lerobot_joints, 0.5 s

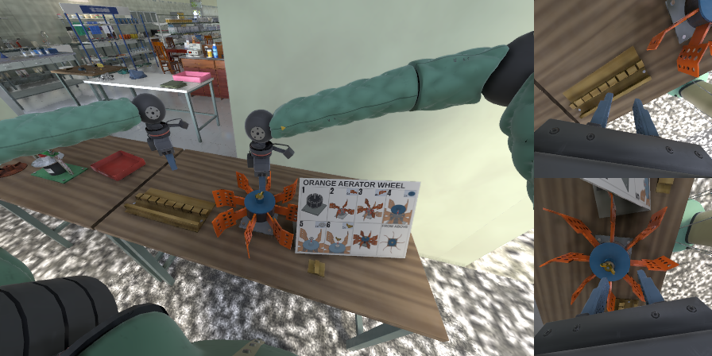R joints 108 10 -107 112 -78 71 -12, 577 175 270, 0 0 -100, -95 -32 0, 50. L joints 119 87 -117 123 92 -91 -10, 567 532 283, -1 0 -100, -70 -71 1, 36. Torso joints 731. Base. Camera 142 31 697, 72 21 -66, 28 -96 0
{"right_j1.pos": 108.4, "right_j2.pos": 10.5, "right_j3.pos": -107.4, "right_j4.pos": 111.7, "right_j5.pos": -78.0, "right_j6.pos": 70.7, "right_j7.pos": -12.4, "right_grip.pos": 45, "left_j1.pos": 118.8, "left_j2.pos": 87.5, "left_j3.pos": -117.4, "left_j4.pos": 122.7, "left_j5.pos": 91.7, "left_j6.pos": -90.6, "left_j7.pos": -9.8, "left_grip.pos": 33, "t1.pos": 730.6, "forward.pos": 0.0, "left.pos": 0.0, "turn_left.pos": 0.0}

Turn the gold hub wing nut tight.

{"done": true}
